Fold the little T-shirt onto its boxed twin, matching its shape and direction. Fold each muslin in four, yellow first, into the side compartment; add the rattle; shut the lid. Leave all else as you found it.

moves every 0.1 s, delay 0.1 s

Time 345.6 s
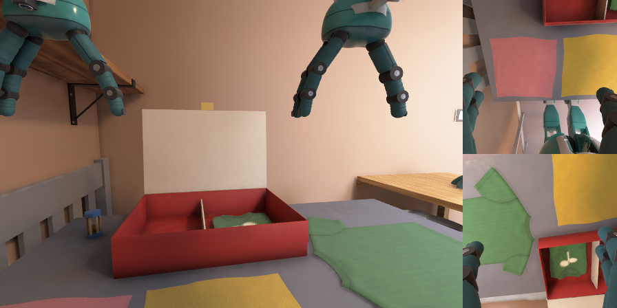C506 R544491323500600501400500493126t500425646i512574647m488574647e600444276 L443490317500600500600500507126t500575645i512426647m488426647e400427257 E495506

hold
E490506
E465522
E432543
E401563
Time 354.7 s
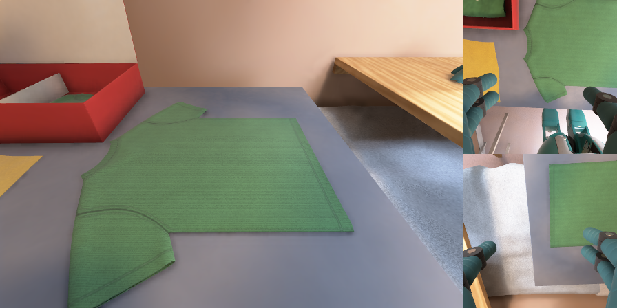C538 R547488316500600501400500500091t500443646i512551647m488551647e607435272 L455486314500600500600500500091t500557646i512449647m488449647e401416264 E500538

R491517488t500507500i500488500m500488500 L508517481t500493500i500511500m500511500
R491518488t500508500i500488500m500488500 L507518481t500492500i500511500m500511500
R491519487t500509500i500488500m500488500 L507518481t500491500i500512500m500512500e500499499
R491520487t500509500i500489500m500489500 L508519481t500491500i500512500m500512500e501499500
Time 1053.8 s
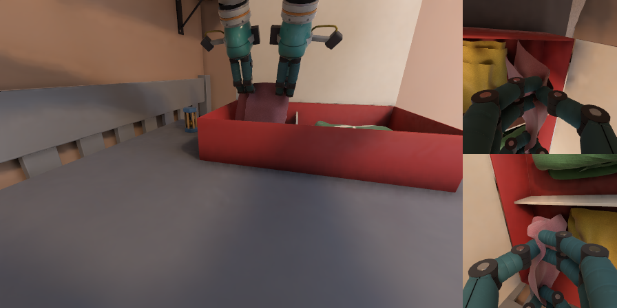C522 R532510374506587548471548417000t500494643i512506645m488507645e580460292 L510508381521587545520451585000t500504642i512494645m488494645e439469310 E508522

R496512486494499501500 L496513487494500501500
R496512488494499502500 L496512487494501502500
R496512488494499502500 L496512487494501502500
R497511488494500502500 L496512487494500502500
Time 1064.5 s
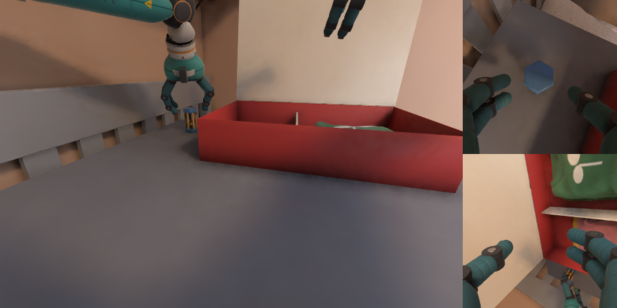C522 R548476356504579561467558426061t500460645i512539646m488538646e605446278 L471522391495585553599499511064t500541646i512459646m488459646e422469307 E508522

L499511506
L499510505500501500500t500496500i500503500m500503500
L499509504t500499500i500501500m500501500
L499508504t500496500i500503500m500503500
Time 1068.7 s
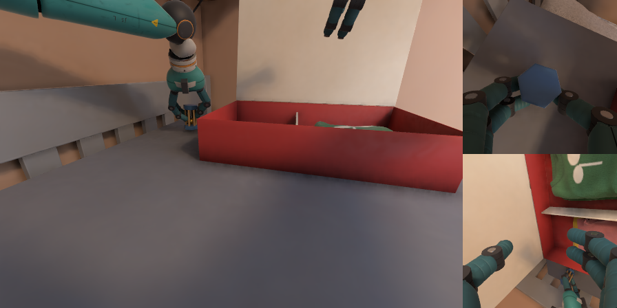C522 R548476356504579561467558426061t500460645i512539646m488538646e605446278 L471524394495585553599499510018t500517645i512480647m488483646e424470308 E508522

L501485500500501500500t500495498i500507498m500502499
L502485500500501500500m500503499
L502485500500501500500t500494498i500508498
L503483500500501500500
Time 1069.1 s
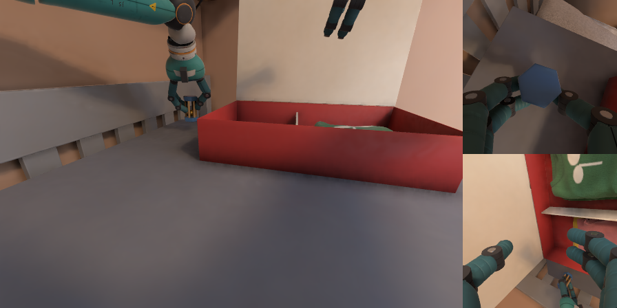C522 R548476356504579561467558426061t500460645i512539646m488538646e605446278 L471518394496585553600499508018t500517645i512480646m488484645e424467308 E508522

L503483500500502500500
L504483499500503500500
L507482499500503500500
L511480499500503500500
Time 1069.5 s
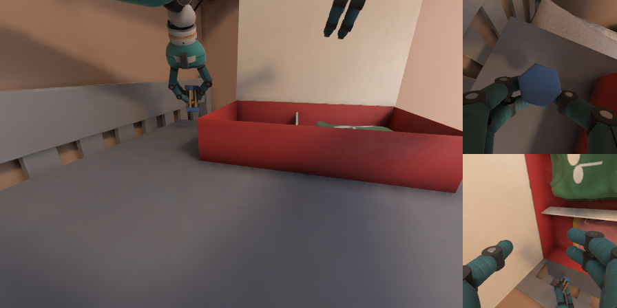C522 R548476356504579561467558426061t500460645i512539646m488538646e605446278 L474509394498585553600499504018t500517645i512480647m488484645e424464308 E508522

L514480497500504500500
L515481497500504500500
L517484497500504500500
L519487497500504500500
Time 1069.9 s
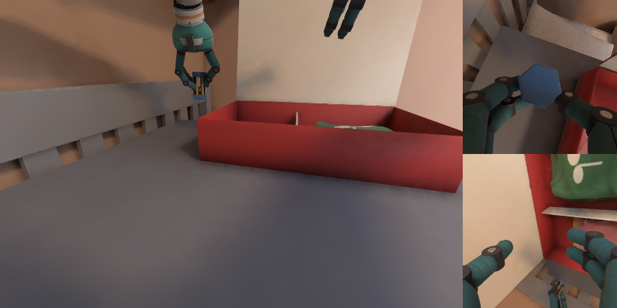C522 R548476356504579561467558426061t500460645i512539646m488538646e605446278 L480502392501585553600499499018t500517645i512480647m488484645e427460309 E508522

L520491496500504500500
L520495496500505500500
L521497497500505500500
L524497498500505500500
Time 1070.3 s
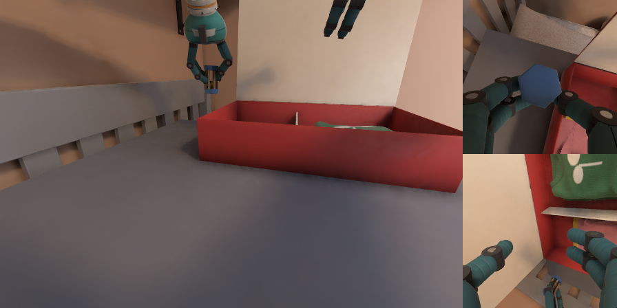C522 R548476356504579561467558426061t500460645i512539646m488538646e605446278 L490499391505585553600499491018t500517645i512480647m488484645e432459309 E508522

L525499498500505500500
L525499497500505500500
L524499497500505500500
L524499498500505500500
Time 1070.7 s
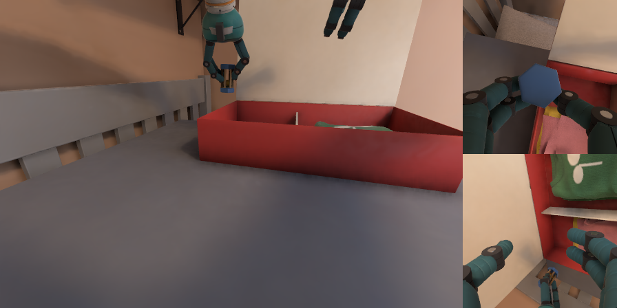C522 R548476356504579561467558426061t500460645i512539646m488538646e605446278 L501499390509585552599500484018t500517645i512480647m488484645e440459310 E508522

L524501498501505500500
L524503497501505500500
L524506497500504500500
L524508497500504500500
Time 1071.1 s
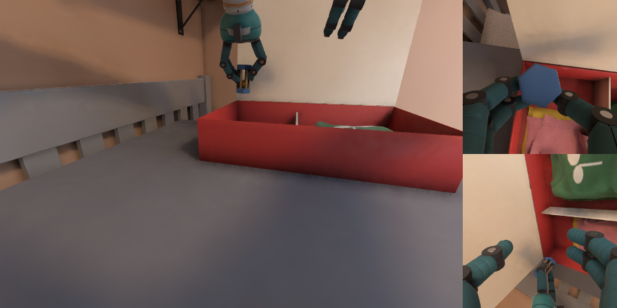C522 R548476356504579561467558426061t500460645i512539646m488538646e605446278 L510500389512585552598500478018t500517645i512480647m488484645e448459310 E508522

L522510497500504500500
L518511498500504500500
L514512499500503500500
L510513499500503500500
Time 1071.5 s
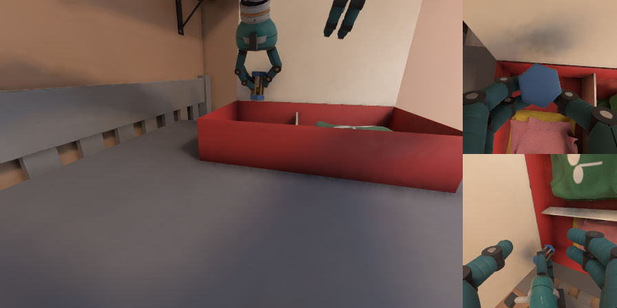C522 R548476356504579561467558426061t500460645i512539646m488538646e605446278 L519506388515585551596500472018t500517645i512480647m488484645e454462309 E508522

L507513499
L504513499500501500500
L503514500
L503515500500501500500
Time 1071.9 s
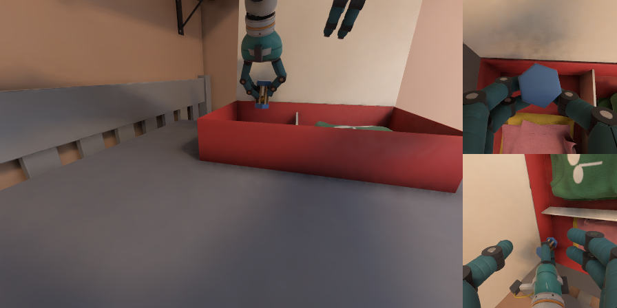C522 R548476356504579561467558426061t500460645i512539646m488538646e605446278 L521511388516585550596500470018t500517645i512480647m488484645e456465309 E508522

L503515500
L501514500501501500500
L501513500
L500512500
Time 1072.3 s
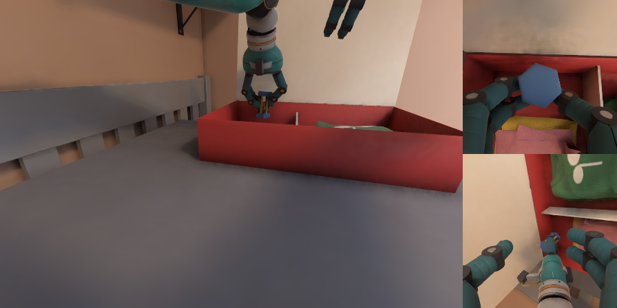C522 R548476356504579561467558426061t500460645i512539646m488538646e605446278 L521517388516585551595500469018t500517645i512480647m488484645e456468309 E508522

L500508499
hold
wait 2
L500500501
L500502501500500499500
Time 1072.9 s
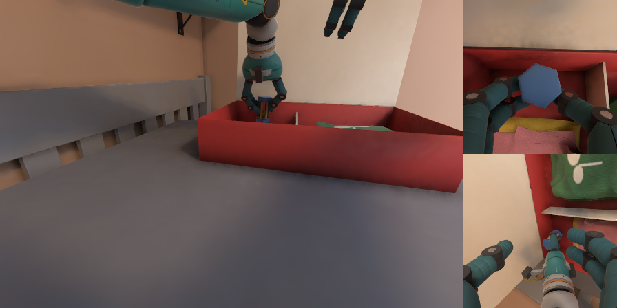C522 R548476356504579561467558426061t500460645i512539646m488538646e605446278 L522519388516585551595500469018t500517645i512480647m488484645e456469309 E508522

L500503500
L500504499500500498500
L500504500
L499505500500500498500
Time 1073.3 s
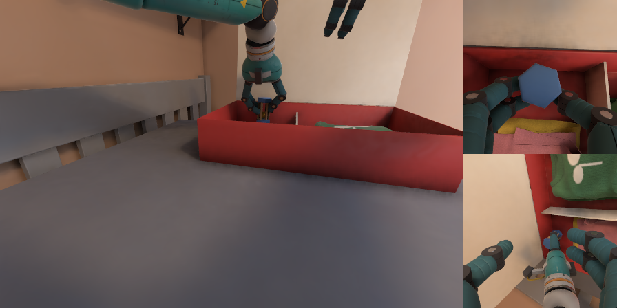C522 R548476356504579561467558426061t500460645i512539646m488538646e605446278 L522520388518584551595498469018t500517645i512480647m488484645e455470309 E508522

L500505500
L500506500500500498500
L501505499500500498500
L500505499500500498500
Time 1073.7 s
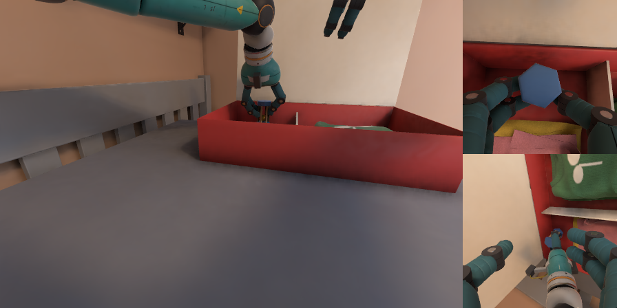C522 R548476356504579561467558426061t500460645i512539646m488538646e605446278 L522523388520584551595496469018t500517645i512480647m488484645e454472309 E508522

L500505500
L500506500500500499500
L500506500
L500505499
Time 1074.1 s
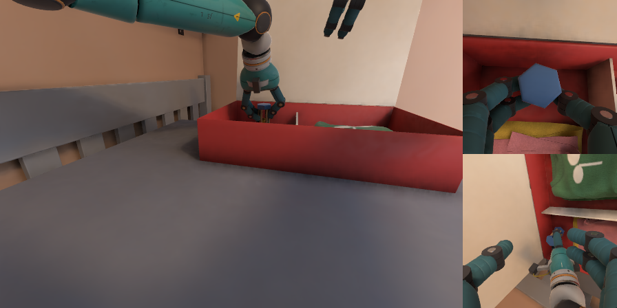C522 R548476356504579561467558426061t500460645i512539646m488538646e605446278 L522525388522583551595494469018t500517645i512480647m488484645e453473309 E508522

L500505499
L500505500
L500505500
L500505499
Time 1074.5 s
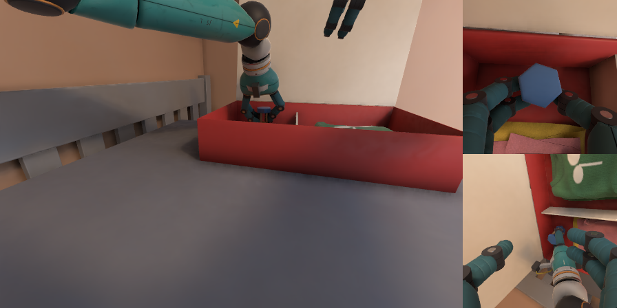C522 R548476356504579561467558426061t500460645i512539646m488538646e605446278 L522527388522583551595494469018t500517645i512481646m488484645e453474309 E508522

L500500500t500493498i500509497m500503499
hold
hold
Lt500492497
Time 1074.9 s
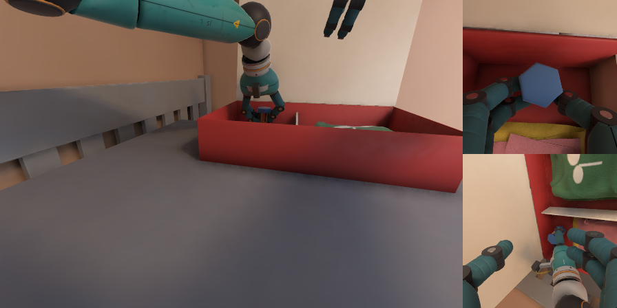C522 R548477356504579561467558426061t500460645i512539646m488538646e605446278 L522527388522583551595494469017t500517645i512481646m488484645e453474309 E508522

hold
hold
Lt500495498i500506498
Lt500499500i500502500m500501500
Lt500501500i500499500m500499500
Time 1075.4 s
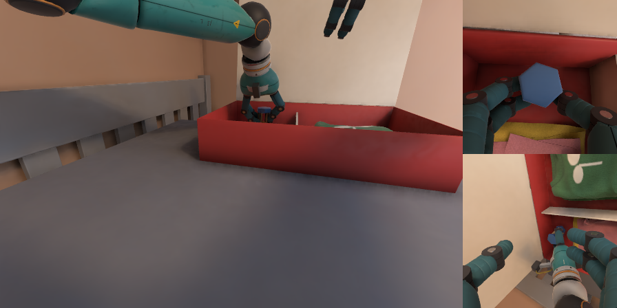C522 R548476356504579561467558426061t500460645i512539646m488538646e605446278 L522527388522583551595494469017t500517645i512481646m488484645e453474309 E508522

Lt500502500i500498500m500497500
Lt500502500
hold
Lt500504500i500496500m500495501
Lt500503500m500495501
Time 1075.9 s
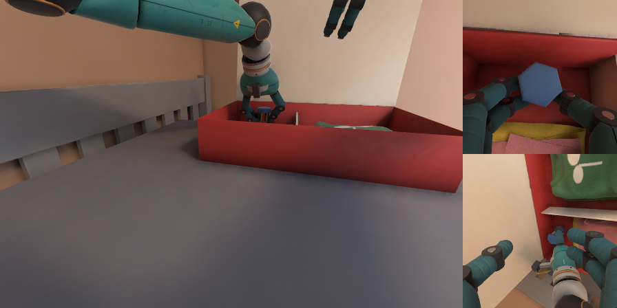C522 R548476356504579561467558426061t500460645i512539646m488538646e605446278 L522527388522583551595494469023t500520645i512478647m488482645e453474309 E508522

Li500496500m500494501
Li500498499
Lt500505500i500496499m500492500
Li500496499m500491500
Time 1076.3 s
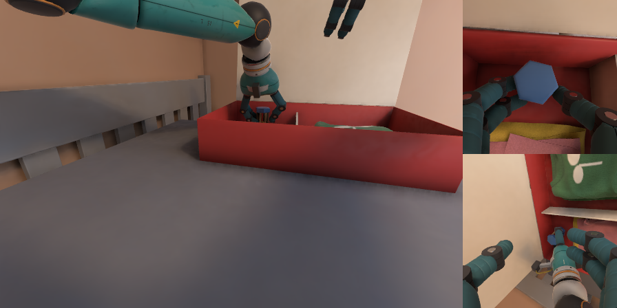C522 R548476356504579561467558426061t500460645i512539646m488538646e605446278 L522527388522583551595494469030t500523645i512473646m488478646e453474309 E508522

Li500497500m500493501
Lt500502500i500501500m500499500
Lt500504500i500499500m500499500
hold
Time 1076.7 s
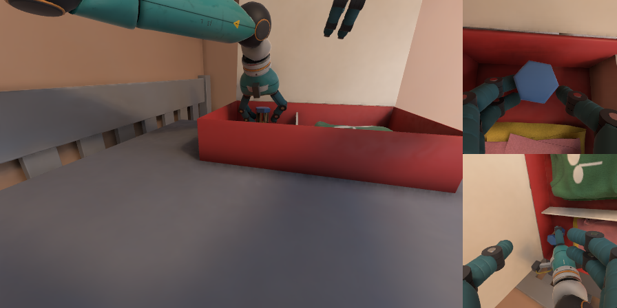C522 R548476356504579561467558426061t500460645i512539646m488538646e605446278 L522527388522583551595494469040t500528645i512471646m488471646e453474309 E508522

Lt500506500i500496500m500496500
hold
hold
hold
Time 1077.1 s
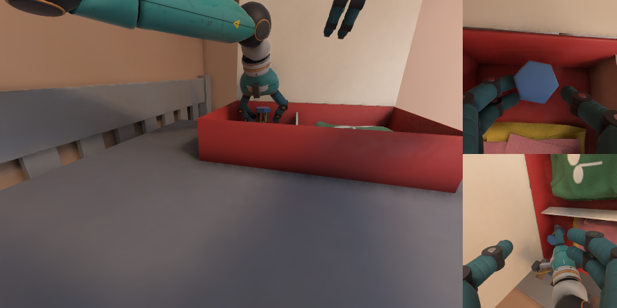C522 R548476356504579561467558426061t500460645i512539646m488538646e605446278 L522527388522583551595494469049t500534645i512468646m488468646e453474309 E508522

Lt500504500i500496500m500496500
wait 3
Lt500503501i500496501m500496501
Lt500503501
Lt500503500
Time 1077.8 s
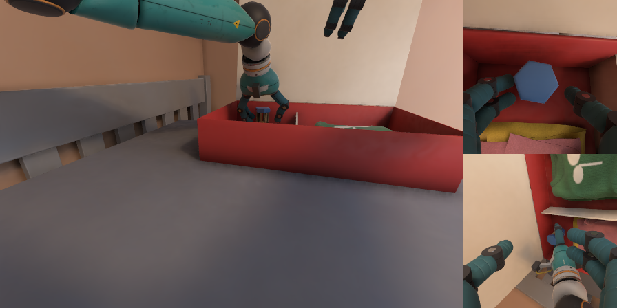C522 R548476356504579561467558426061t500460645i512539646m488538646e605446278 L522527388522583551595494469058t500538646i512463646m488463646e453474309 E508522

Li500499500m500499500
L500499499t500503500i500498500m500498500
L499497498t500502500
L498495497
L498493495
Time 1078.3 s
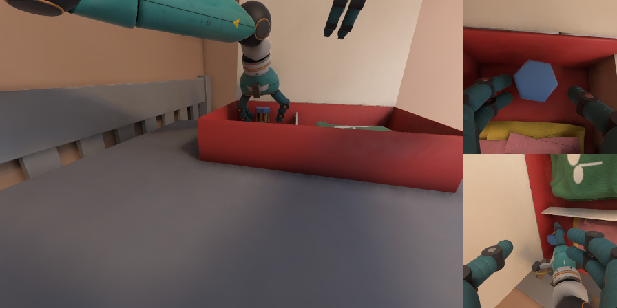C522 R548476356504579561467558426061t500460645i512539646m488538646e605446278 L521526387522583551595494469065t500542646i512460647m488460647e452474309 E508522

L497491495
L497490494
L498490494
L497490494
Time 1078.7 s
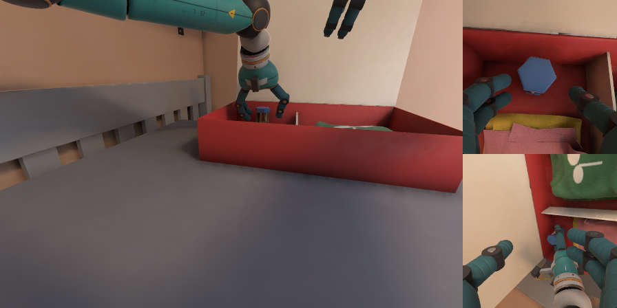C522 R548476356504579561467558426061t500460645i512539646m488538646e605446278 L520522385522583551595494469065t500542646i512460647m488460647e448471310 E508522

L497489493
L497488493
L497487493499500501500
L496487494499499502500
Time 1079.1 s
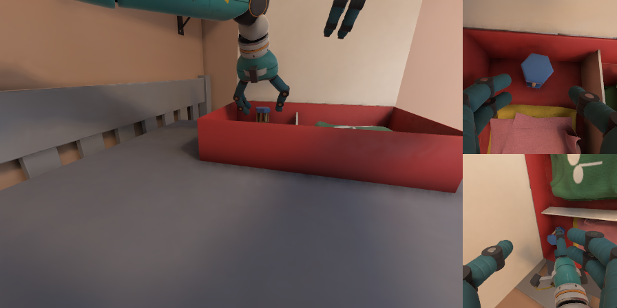C522 R548476356504579561467558426061t500460645i512539646m488538646e605446278 L519517382522583551595494469065t500542646i512460647m488460647e445469310 E508522

L496487495499498502500
L496488495499498502500
L495488495499498502500
L495488496499498502500
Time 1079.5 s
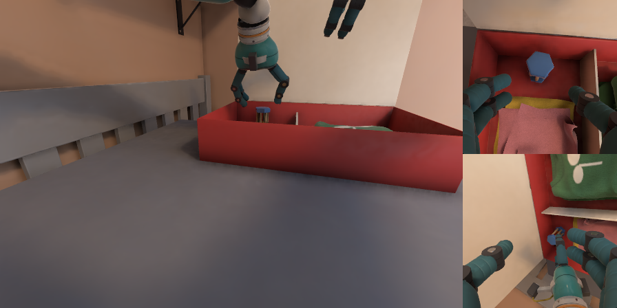C522 R548477356504579561467558426061t500460645i512539646m488538646e605446278 L517512379518584551596497472065t500542646i512460647m488460647e444465310 E508522

L494489497499498502500
L495490497499499502500
L496491497499499502500
L497492497
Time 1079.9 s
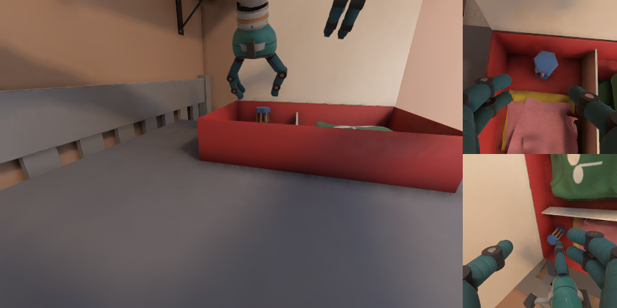C522 R548476356504579561467558426061t500460645i512539646m488538646e605446278 L515507378514586550597499474065t500542646i512460647m488460647e443462310 E508522

L497494498500499501500
hold
hold
hold
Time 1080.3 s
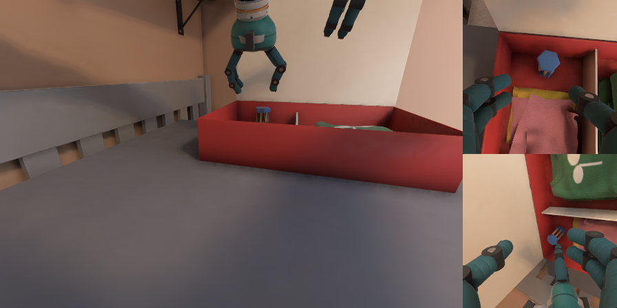C522 R548477356504579561467558426061t500460645i512539646m488538646e605446278 L514505377513586550597500475065t500542646i512460647m488460647e443461310 E508522

L500500500
R500499501 L499500500
R500495503501499500500 L495499502
R500491505 L490499503499499500500
R500489507502498501500 L486499504
R500489508502497501500 L485500504499499500500
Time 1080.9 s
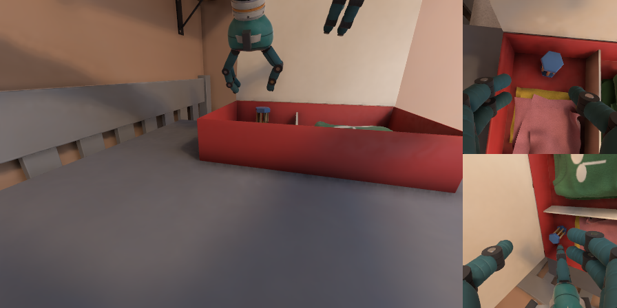C522 R548474357503579562468559426061t500460645i512539646m488538646e605445278 L511505378512586549597500476065t500542646i512460647m488460647e440461310 E508522

R501488510502498500500 L485500504499499500500
R500486511503498500500 L484499505499499500500
R500486511503497501500 L482499505499499500500
R501487511503497501500 L481499506499498501500
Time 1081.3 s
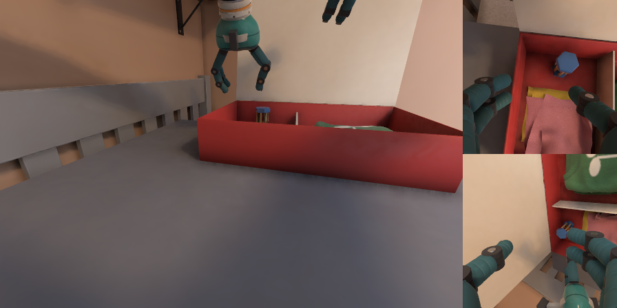C522 R548468362499576565471562427061t500460645i512539646m488538646e603444278 L503505380512587548597500477065t500542646i512460647m488460647e435461310 E508522

R502486512503497501500 L481500506
R501485513503497501500 L480500507499498500500
R501485513503497500500 L480500507
R501485514504497500500 L479500507499499500500
